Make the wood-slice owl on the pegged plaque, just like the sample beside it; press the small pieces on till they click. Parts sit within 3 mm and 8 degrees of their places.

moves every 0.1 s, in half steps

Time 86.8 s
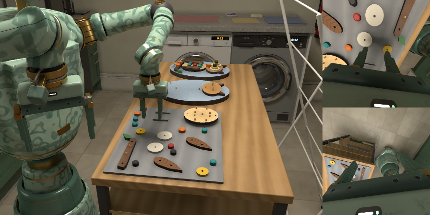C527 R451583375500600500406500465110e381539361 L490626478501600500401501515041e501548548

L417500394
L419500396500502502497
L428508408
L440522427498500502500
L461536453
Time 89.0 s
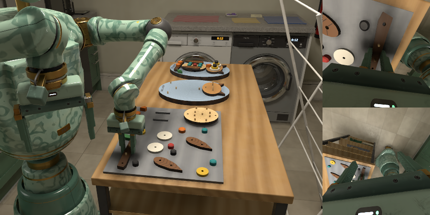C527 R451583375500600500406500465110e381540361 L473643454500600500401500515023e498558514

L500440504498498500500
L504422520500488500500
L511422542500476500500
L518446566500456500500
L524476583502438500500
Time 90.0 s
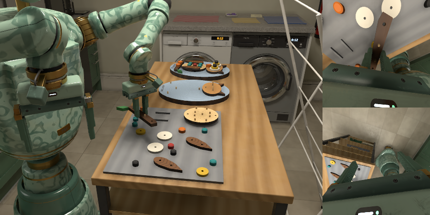C527 R451583375500600500406501465110e381540361 L482626485500600499419500441023e498540551

L529500603502426500500e479532623
L529500603502426502500e469550627
L529500603502426500500e457560625
L529502605502424500500e443560619
L531500603502426500500e435554610
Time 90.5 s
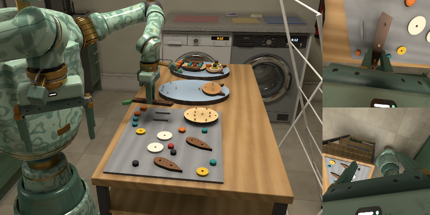C527 R451583375500600500406500465110e381540361 L489626514500600499480499402023e488552584

L527500605502426500500e424552598
L527502605502426500500e420552584
L529500605502426500500
L527500605502424500500
L527500603502424500500
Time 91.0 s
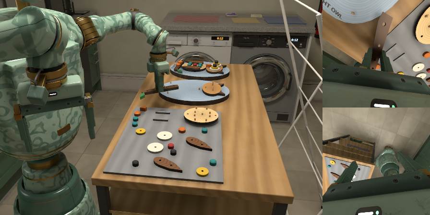C527 R451583375500600500406501465110e381540361 L496626540500600499546499411023e466567606

L527500603502426500500
L527500603502426500500
L527500603502426500500
L524502601502428500500e450520515
L522504593502432500500e460516511
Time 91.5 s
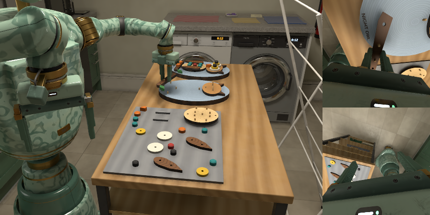C527 R451583375500600500406501465110e381540361 L503626566500600499591500458023e449575613

L520516574502446500500e472514507
L513530552502464500500
L507542528502482500500
L502544514
L500528504
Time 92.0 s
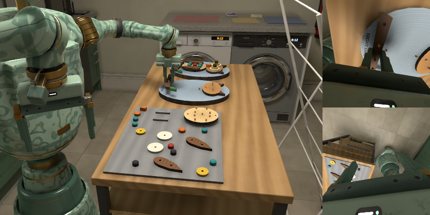C527 R451583375500600500406500465110e381540361 L506635578499600500599501486023e445577614

L500510500500500498500
hold
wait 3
L498498500
L498498496
L498498492
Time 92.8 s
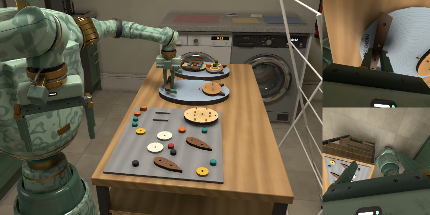C527 R451583375500600500406500465110e381540361 L506636578500600500599500486023e444577614

L498498492
L498500494
L498504498e500510498
L498508500e500510498
L500510500
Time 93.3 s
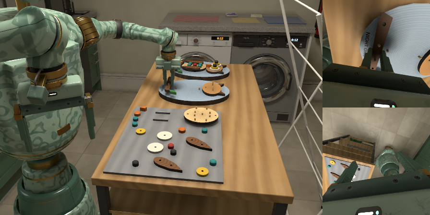C527 R451583375500600500406500465110e381540361 L506637576500600500599500486023e445578614

L500508500
L500508500
L498508500e504490500
L498508500e502486502
L500508500
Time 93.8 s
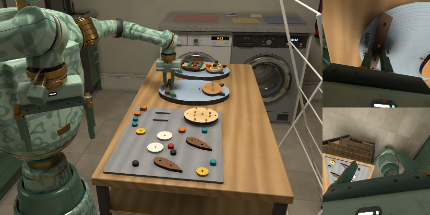C527 R451583375500600500406500465110e381540361 L506639576500600500599500486023e445576614

L500508500
L500506500
hold
hold
hold
L498500500500500500510
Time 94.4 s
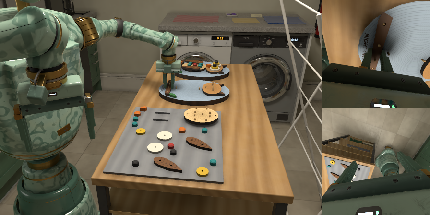C527 R451583375500600500406500465110e381540361 L506641576500600500599500486023e446576614

L498500500500500500507
hold
L500500500
L500484500
L500456498
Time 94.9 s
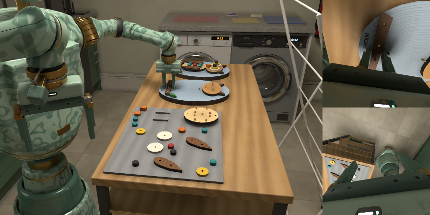C527 R451583375500600500406500465110e381540361 L506640576500600500599500486030e445576614

L508438482500504500507
L523432453500508500500
L538448423500514500509
L550474401500520502500
L553494393500522502510
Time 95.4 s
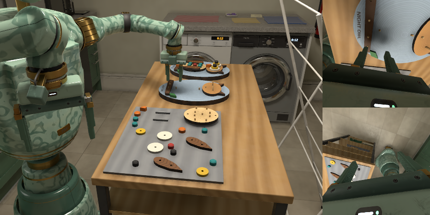C527 R451583375500600500406500465110e381540361 L512626565500600500598500478046e460568609

L553500389500522500500
L553498389498522498510e598458428
L555498387498522498500
L557498387498522498510
L555500387498522500500
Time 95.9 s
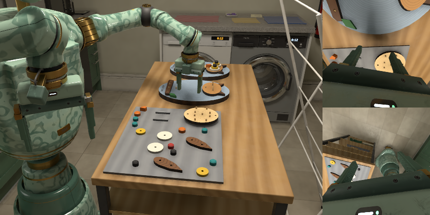C527 R451583375500600500406500465110e381540361 L528626533500600500591501458076e485558588

L551500395498522500508
L548500403498520498500
L536510425498516498500
L523524457
L510528484500504498500
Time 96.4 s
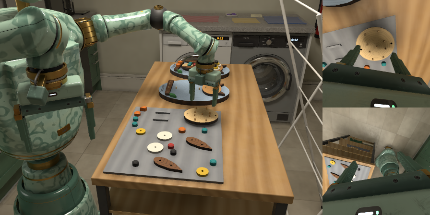C527 R451583374500600500406500465110e381540361 L539628511499600500583501444084e497557567

L504514498
hold
hold
hold
L500500500
L498502500
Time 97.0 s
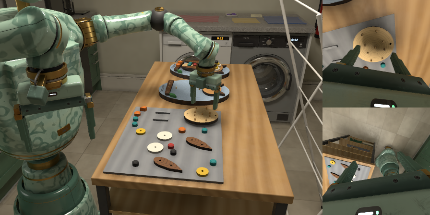C527 R451583375500600500406500465110e381540361 L540630511500600500583500444084e498558566

L494518500
L492534500
L494538500
L496532500498498500500
L498520500
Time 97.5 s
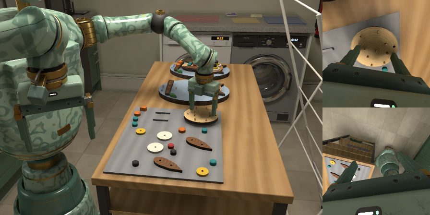C527 R451583375500600500406500465110e381540361 L539638510500600500583500444084e498561566

L500510500500500500460
L500502500500502500460
L500500500500500500460
L498498500500500500490
L498494500500500500490
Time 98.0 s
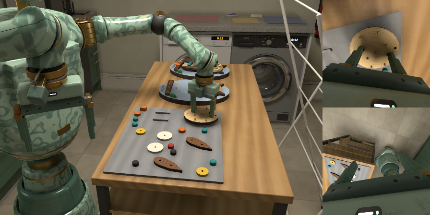C527 R451583375500600500406500465110e381540361 L539639510500600500583500444070e498562565

L500470500500500500490
L500442506
L495428530
L489428560
L486454592
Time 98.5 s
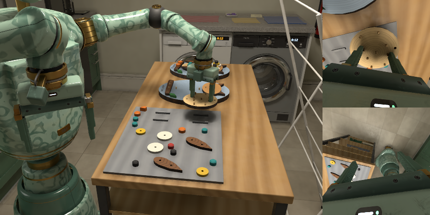C527 R451583375500600500406500465110e381540361 L538624519500600499583500444070e495557572

L483482614500498500500
L481498622
L481500625
L481500626502500500500
L481498627
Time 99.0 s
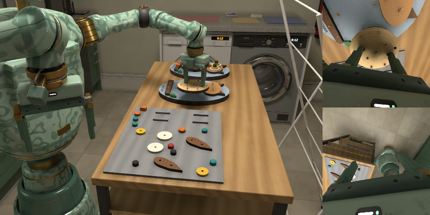C527 R451583375500600500406500465110e381540361 L533624551500600499583499445070e480561595

L479500623502498500500
L481502613
L486516588
L490534562
L495544532
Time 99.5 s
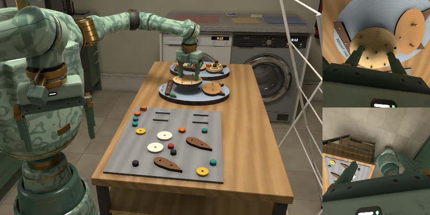C527 R451583375500600500406500465110e381540361 L529629574500600499584499445070e465566606

L498542512
L500524504
L498508500
L498500500
hold
hold
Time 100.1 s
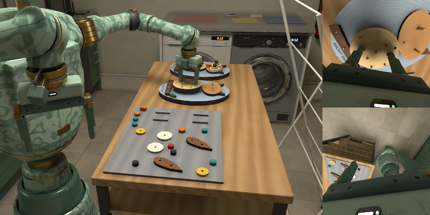C527 R451583375500600500406500465110e381540361 L529634574500600500584500445070e465566606

L500500502
L500500504
L500504502
L500508500
L500510500
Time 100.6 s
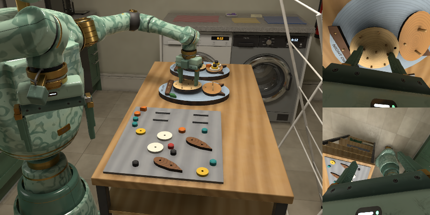C527 R451583375500600500406500465110e381540361 L529635575500600500584500445070e465567606

L500508500
L498508500
L498510500
L500510500
L500508500
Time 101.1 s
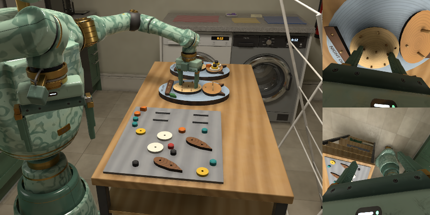C527 R451583375500600500406500465110e381540361 L529638575500600500584500445070e466567606

hold
hold
L500498500500500500500
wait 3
L500500500500500500510
L500500500500500500507
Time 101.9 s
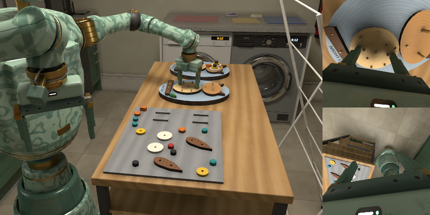C527 R451583375500600500406500465110e381540361 L529638575500600500584500445080e466567606

L498498500
L498476500
L498448494500500500495
L503442460500502500500
L508454418500504500493
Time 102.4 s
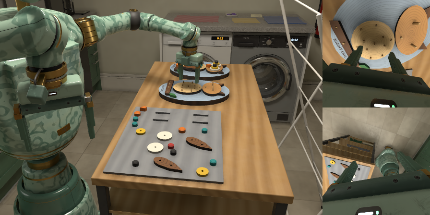C527 R451582375500600500406500465110e381540361 L529630572500600500584500445072e467566606

L513474388500506500500
L513490374500506502494
L513498372500506502500
L513500370498506500493e570478426
L513500370
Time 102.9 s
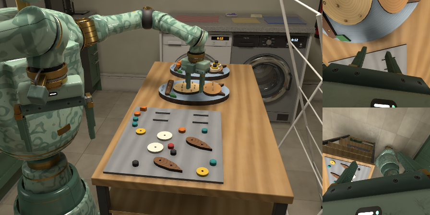C527 R451583375500600500406500465110e381540361 L533627536499600500580501440052e484561590

L513498370498504500494
L511500368498506500500
L513500368498506500493
L513500372498506498500
L511500374498506498497
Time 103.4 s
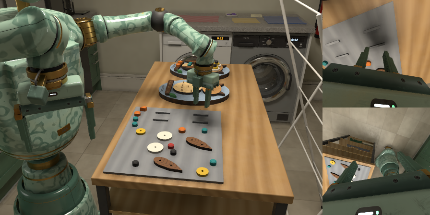C527 R451583375500600500406500465110e381540361 L537627502499600500577501437035e499558564

L509508392500506500500
L508520416500504500500
L507534448
L504542480
L502532498
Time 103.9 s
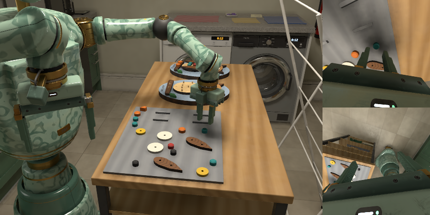C527 R451583375500600500406500465110e381540361 L539634486499600501576501435036e502562545

hold
hold
hold
L500500502
hold
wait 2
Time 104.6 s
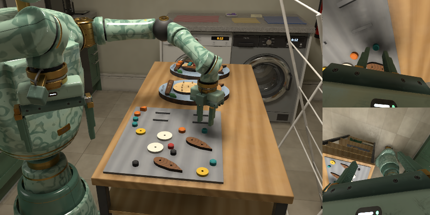C527 R451583375500600500406500465110e381540361 L539635486500600500576500435036e502563545

L498518504
L498536504
L498538502
L498530500
L498520500
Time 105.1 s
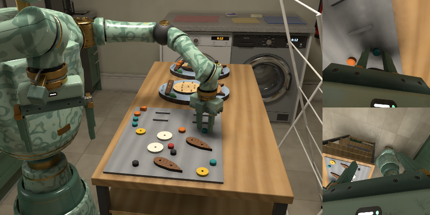C527 R451583375500600500406500465110e381540361 L539643487500600500576501435036e502567545

L500510500498500500465
hold
hold
hold
L498494500
L498466502
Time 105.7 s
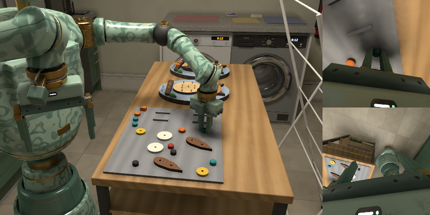C527 R451583375500600500406500465110e381540361 L539643487500600500576500435020e502568545

L500436508
L499420534
L498420568502500500500
L499448602
L499482626e471486603
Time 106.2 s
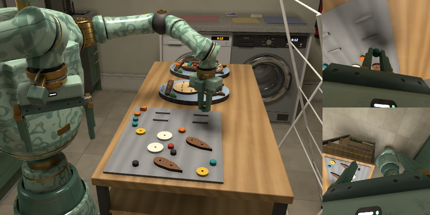C527 R451583375500600500406501465110e381540361 L539626499500600500576499435020e500559559

L497498638
L497498638
L497500638502500500500
L497500638
L495500640
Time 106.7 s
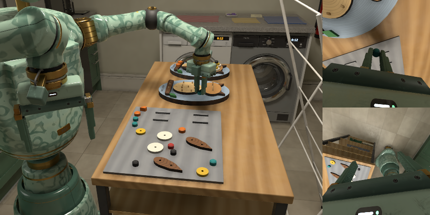C527 R451583375500600500406500465110e381540361 L538626535500600499576500435020e488561585

L495500638
L497500634
L497500632502500500500
L497506618
L496512598
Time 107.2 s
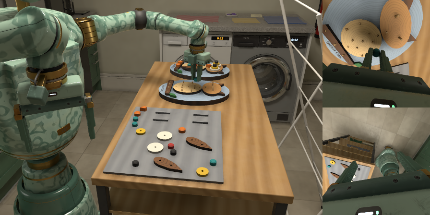C527 R451583375500600500406501465110e381540361 L537627567500600500576500435020e473564601

L497528560
L499540528
L500528508
hold
hold
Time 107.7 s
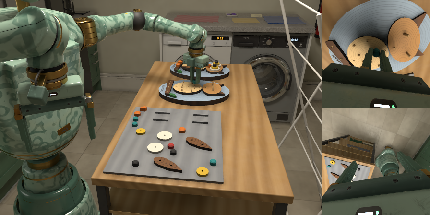C527 R451583375500600500406500465110e381539361 L537633578500600500576500435020e471565603

hold
L500500500
hold
L500504500
L500508498
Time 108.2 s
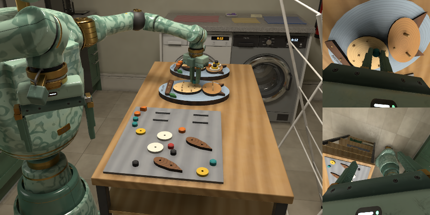C527 R451583375500600500406500465110e381539361 L537634578500600500576500435020e471565603

L500510498
L500510500
L498508500
L498508500
L498510500
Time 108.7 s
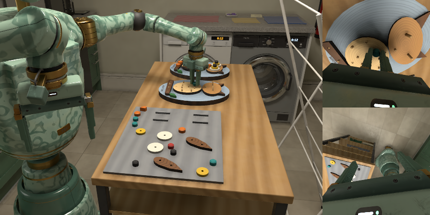C527 R451583375500600500406500465110e381539361 L537637578500600500576500435020e471566602

L500510500
L500510500
L500510500
L500512500
L500516500
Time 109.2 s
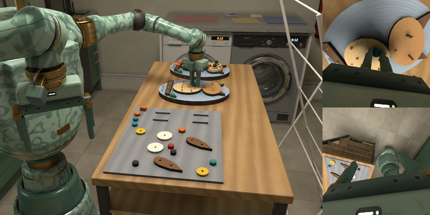C527 R451583375501600500406501465110e381539361 L537638578500600500576500435020e472566602

hold
hold
hold
L500506500
L500500500500500500510
L500500500500500500507
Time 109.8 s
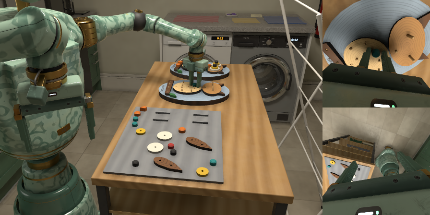C527 R451583375500600500406500465110e381540361 L537638578500600500576500435030e472566602

hold
hold
L498494500
L498466498
L492438492500504500500
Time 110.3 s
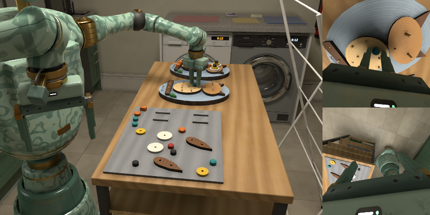C527 R451583375500600500406500465110e381539361 L537636578500600500576500435027e471566602

L471440467500520500500
L448458437500540500503
L432478416500554500500
L422492404500562500500
L417500398500564502500
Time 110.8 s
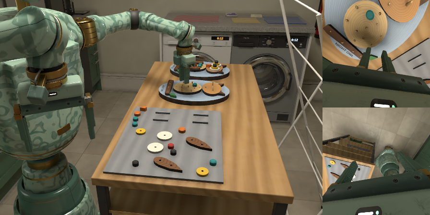C527 R451583375500600500406500465110e381539361 L521626558501600500542500409030e467565605

L417500398500562502500
L417502398500562502500
L417502396498564502500
L415502394498566502503e549488463
L415500396500564502500e559482451
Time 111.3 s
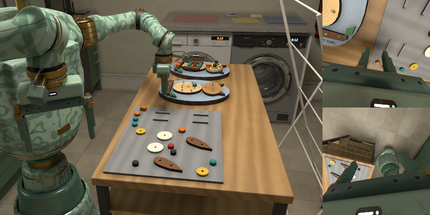C527 R451582375500600500406500465110e381539361 L500626531501600500485500401033e475564600

L417500396500564502500e568480434
L415502396498564502500
L415500396498562502500
L418502402498560502500
L432512420498552502503
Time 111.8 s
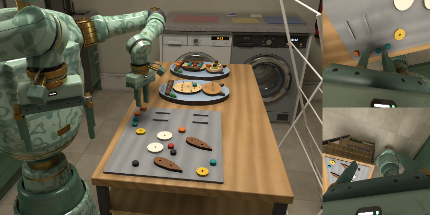C527 R451582375500600500406500465110e381540361 L479627505501600500435501424033e493560577

L451526441498538502500
L469538467498522502500
L486544486
L494532496
hold
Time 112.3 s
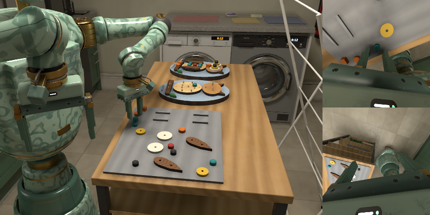C527 R451583375500600500406500465110e381540361 L474635499500600500425500434036e499564565

hold
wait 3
L500498498
hold
hold
hold
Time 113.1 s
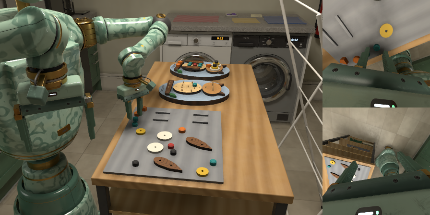C527 R451583375500600500406500465110e381540361 L474635499500600500425500434036e499565565

L496518498
L496536498
L496538498
L498530500
L498518502
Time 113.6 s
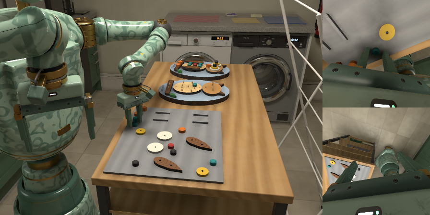C527 R451583375500600500406500465110e381540361 L474643498500600500425500434036e499569563

L500508500500500500464
L500504500
hold
hold
L500496500
L500472500
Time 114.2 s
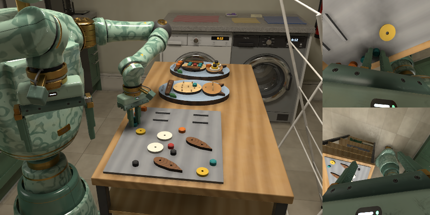C527 R451583375500600500406500465110e381540361 L474642498500600500425500434020e499570563

L502442504
L515422522500504500500
L533420541502508500500
L558446567502512500500
L576476586502518500500
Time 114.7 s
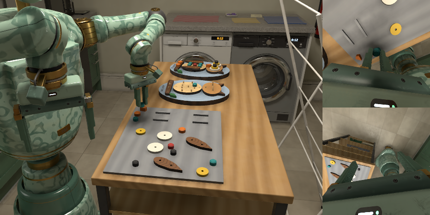C527 R451583374500600500406501465110e381540361 L482626508500600499421499439020e494560576

L582496598502520500500
L582500600502520498500
L582500600502520498500
L582500598502520498500
L584500598502520498500
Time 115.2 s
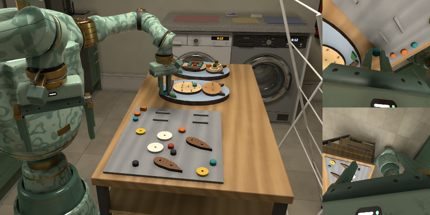C527 R451583375500600500406501465110e381540361 L502626531499600499412499453020e476564598

L584500598502518498500
L582500600502518500500
L582500600502520498500
L582500598502520498500
L578502594502520498500
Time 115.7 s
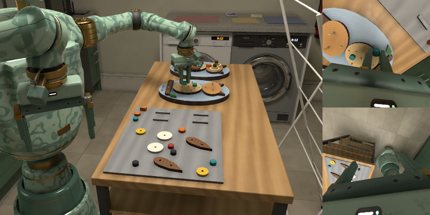C527 R451583375500600500406501465110e381540361 L526626559500600499404499471020e470565603

L570508582502518498500
L556518565502514498500
L535530541
L514538520
L504528506502502500500
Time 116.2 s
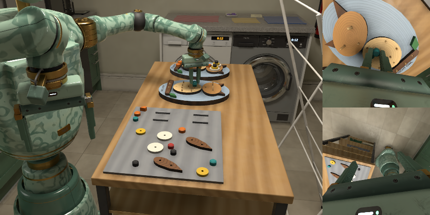C527 R451583375500600500406500465110e381540361 L536631571500600500402500479020e472566602

hold
hold
hold
L500500500
L500504500
L500508500
